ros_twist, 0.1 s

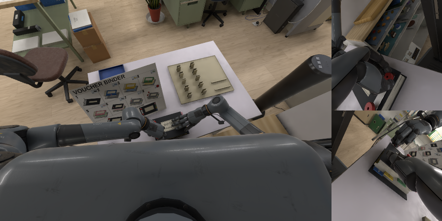R 323 -156 726, -2 24 -97, -25 94 24, 28, tips 58 103 74, 33 143 96, 6 153 101, -22 144 97. L 247 36 785, 0 0 -100, 30 95 0, 15, tips 18 -33 123, 25 -66 124, 6 -64 124, -13 -41 58. Base. Head -4 68. Camera 104 -2 1500, 38 -3 -93, -7 -100 0

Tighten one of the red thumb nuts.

right_twist: {linear: {x: 0.000, y: 0.000, z: 0.000}, angular: {x: 0.00, y: 0.00, z: 0.00}}
right_gripper: {position: 0.013}
right_thumb: {thumb_x: 0.000, thumb_y: 0.000, thumb_z: 0.000}
right_index: {index_x: 0.000, index_y: 0.000, index_z: 0.000}
right_middle: {middle_x: 0.000, middle_y: 0.000, middle_z: 0.000}
right_ring: {ring_x: 0.000, ring_y: 0.000, ring_z: 0.000}
left_twist: {linear: {x: 0.005, y: -0.003, z: -0.001}, angular: {x: -0.02, y: -0.01, z: -1.83}}
left_gripper: {position: 0.000}
left_thumb: {thumb_x: 0.000, thumb_y: -0.019, thumb_z: -0.009}
left_index: {index_x: 0.000, index_y: 0.000, index_z: 0.000}
left_middle: {middle_x: 0.000, middle_y: 0.011, middle_z: 0.000}
left_ring: {ring_x: -0.001, ring_y: -0.009, ring_z: -0.011}
cmd_vel: {linear: {x: 0.000, y: 0.000}, angular: {z: 0.00}}
head: {pan: 0.00, tilt: 0.00}
